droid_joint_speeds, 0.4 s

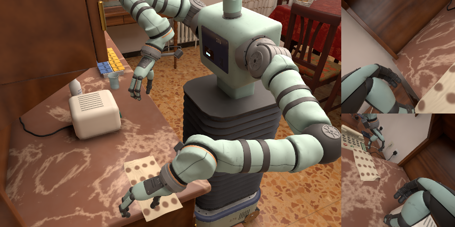R joints 118 33 -86 112 -137 75 -117, 432 109 140, 9 5 -99, 85 52 10, 36, tips 13 15 105, 18 64 105, 3 64 105. L joints 25 78 -12 98 86 -55 32, 555 432 45, 18 -10 -98, -98 7 -19, 50, tips 13 -8 104, 18 -70 105, 3 -70 106. Torso joints 223. Camera 627 779 584, -32 -73 -60, -92 40 0

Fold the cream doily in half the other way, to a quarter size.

[0.00, 0.00, 0.00, 0.00, 0.00, 0.00, 0.00, 0.56, 0.000, 0.000, 0.000, 0.000, 0.000, 0.000, 0.000, 0.000, 0.000, -0.37, -0.04, 0.42, -0.09, 0.52, 0.26, -1.34, 0.38, 0.000, 0.000, 0.000, 0.000, 0.000, 0.000, 0.000, 0.000, 0.000, -0.002]
